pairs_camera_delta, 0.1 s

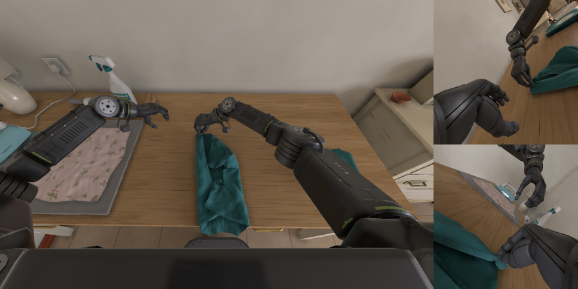R -78 -55 723, -25 55 80, -97 -21 -16, 0, tips 11 35 104, 18 40 105, 3 42 107, -11 38 102, -23 40 92. L -226 -90 636, 20 44 88, -76 63 -14, 40, tips 12 -13 104, 18 -66 106, 3 -66 106, -10 -66 102, -23 -67 91. Base. Head 0 54. Camera 1403, 0 -58 -82

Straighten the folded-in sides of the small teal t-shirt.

R: position x=+14 y=+1 z=+5 rotation rx=+0.5 ry=-6.0 rz=+3.6 thumb thumb_x=+7 thumb_y=+35 thumb_z=-23 index index_x=-4 index_y=-20 index_z=-12 middle middle_x=+2 middle_y=-14 middle_z=-8 ring ring_x=+0 ring_y=+1 ring_z=+0 little little_x=+0 little_y=+0 little_z=+0 | L: position x=+0 y=+0 z=+0 thumb thumb_x=+0 thumb_y=+0 thumb_z=+0 index index_x=+0 index_y=+0 index_z=+0 middle middle_x=+0 middle_y=+0 middle_z=+0 ring ring_x=+0 ring_y=+0 ring_z=+0 little little_x=+0 little_y=+0 little_z=+0
